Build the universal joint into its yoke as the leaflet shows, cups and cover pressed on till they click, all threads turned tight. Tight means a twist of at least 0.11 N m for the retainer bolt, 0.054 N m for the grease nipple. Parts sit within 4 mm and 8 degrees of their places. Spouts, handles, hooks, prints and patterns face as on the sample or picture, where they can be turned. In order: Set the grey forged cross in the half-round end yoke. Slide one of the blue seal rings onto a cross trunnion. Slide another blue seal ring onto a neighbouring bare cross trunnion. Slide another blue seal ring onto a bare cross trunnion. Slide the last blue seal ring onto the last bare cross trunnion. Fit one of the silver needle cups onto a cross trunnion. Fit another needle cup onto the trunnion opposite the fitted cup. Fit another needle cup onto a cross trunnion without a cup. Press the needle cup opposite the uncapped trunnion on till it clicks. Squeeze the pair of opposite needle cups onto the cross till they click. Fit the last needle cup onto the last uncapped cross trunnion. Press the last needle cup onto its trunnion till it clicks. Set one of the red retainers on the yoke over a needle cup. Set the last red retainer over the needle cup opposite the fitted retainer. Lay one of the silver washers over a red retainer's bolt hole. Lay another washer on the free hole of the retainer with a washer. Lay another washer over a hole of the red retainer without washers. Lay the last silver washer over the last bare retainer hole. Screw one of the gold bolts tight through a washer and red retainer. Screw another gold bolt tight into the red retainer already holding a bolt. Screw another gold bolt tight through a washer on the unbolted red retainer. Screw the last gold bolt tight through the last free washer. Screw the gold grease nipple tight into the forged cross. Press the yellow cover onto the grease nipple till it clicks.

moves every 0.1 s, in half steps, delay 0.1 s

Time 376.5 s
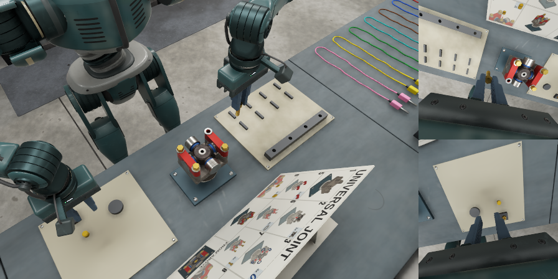C556 R437656307500600500422500437027e363589317 L521630361500600500432500426014e551589430

L420522467498428500500
L443526476500446502500
L467522488500466500500
L486512495498484500500
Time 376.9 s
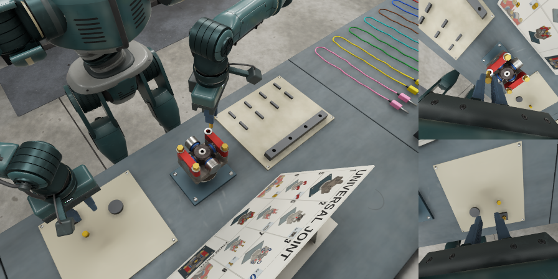C556 R437656307500600500422500437027e363589317 L505635355501600500473501404014e544589418

hold
hold
hold
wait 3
L500502500502500500500
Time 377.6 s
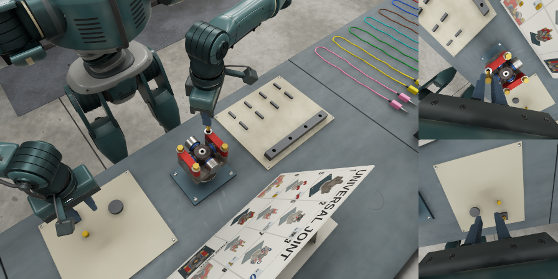C556 R437656307500600500422500437027e363589317 L505635354501600499475500403014e544590418

L498506498
L498512498
L500512498
L502512500
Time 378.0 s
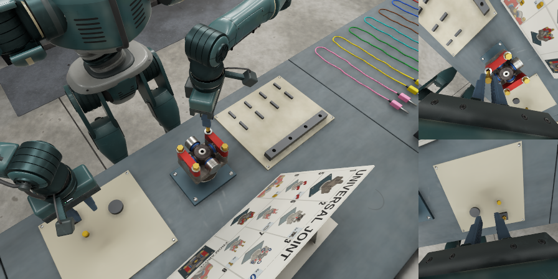C556 R437656307500600500422500437027e363589317 L505637354501600500475501403014e544590417

L502512500
L500512500
L500512500
L500512500
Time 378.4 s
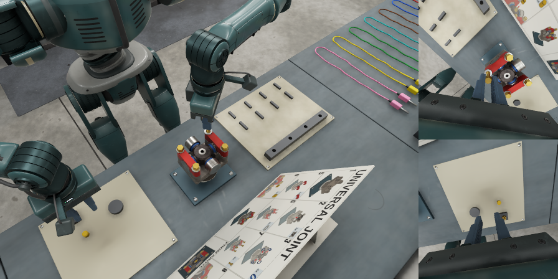C556 R437656307500600500422500437027e363589317 L505639354501600500475500403014e544592417

L500512500
L500512500
L500512500
L500512500
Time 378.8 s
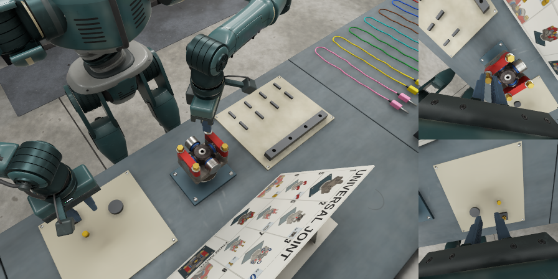C556 R437656307500600500422500437027e363589317 L505642354501600500475501403014e544593417

L500510500
L500510500
L500512500
L500510500
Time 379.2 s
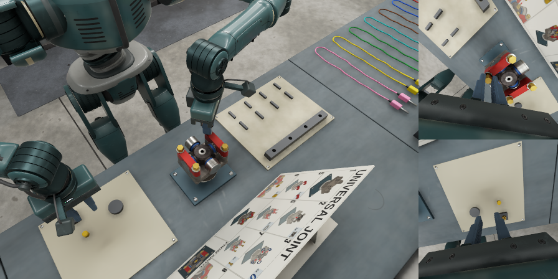C556 R437656307500600500422500437027e363589317 L505644354501600500475501403014e544594417

L500500500
hold
hold
hold
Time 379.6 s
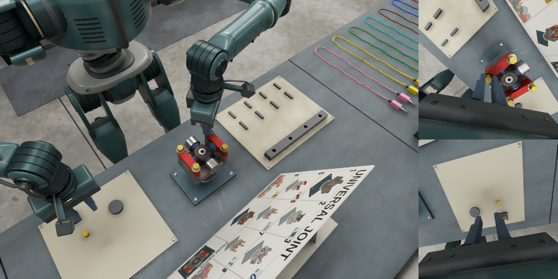C556 R437656307500600500422500437027e363589317 L505645354501600500475500403014e544594418

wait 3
L500500500502506500500
L500502500502546500500
L500502500502590500500
L500502498502612500500
L500502498502616500500
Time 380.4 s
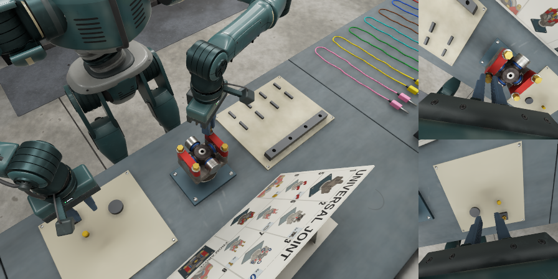C556 R437656307500600500422500437027e363589317 L505645354501600500438501422014e544595417

L498502498502618498500
L498502498502618498500
L498502498502618500500
L498502498502618500500
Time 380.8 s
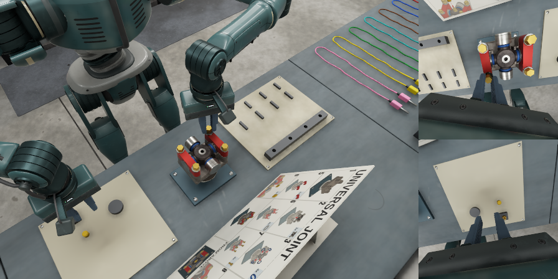C556 R437656307500600500422500437027e363589317 L505645354502600500400502493014e544595417

L498502498502618500500
L498502498500618500500
L496502498500620500500
L496502498502620500500
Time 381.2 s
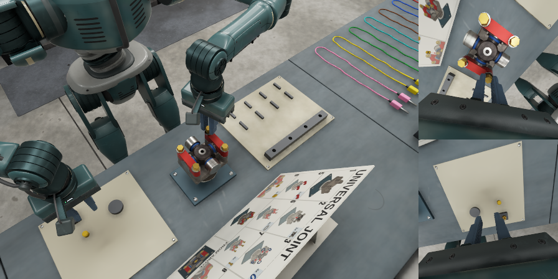C556 R437656307500600500422500437027e363589317 L505645354502600498428502570014e545596418

L496502498502618500500
L496502500502618500500
L496502500502618502500
L496502500502618502500
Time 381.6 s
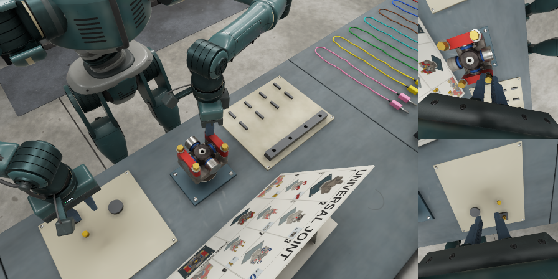C556 R437656307500600500422500437027e363589317 L505645354501600498505502600014e545596418

L496502500502618500500
L496502500502618500500
L496502500502618500500
L496502500502618500500
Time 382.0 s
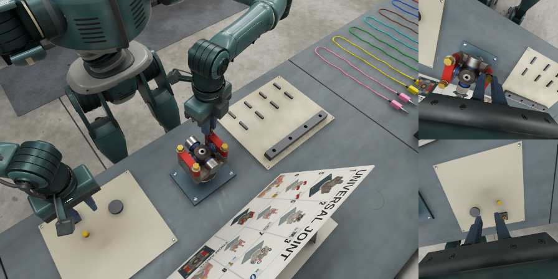C556 R437656307500600500422500437027e363589317 L505645354500600498577502563014e545597418

L496502502502618500500
L496500502504612500500
L498500502502572500500
L498500502502528500500
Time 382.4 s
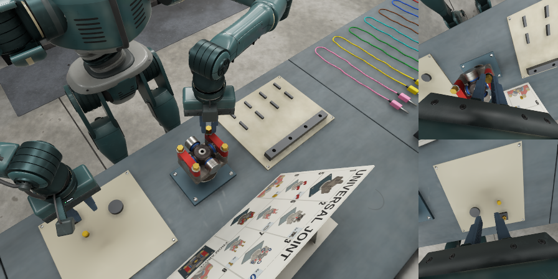C556 R437656307500600500422500437027e363589317 L505645354499600499599501489014e545597418

hold
hold
L498502502500500500510
L496502502502494500508
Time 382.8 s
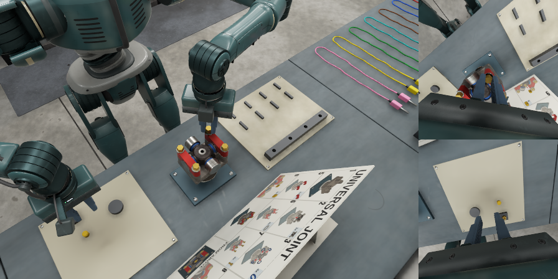C556 R437656307500600500422500437027e363589317 L505645354499600499599501484016e545597418

L498502502500452500500
L500500500498406498500e498490498
L502500500498382500500
L500498500498378500500
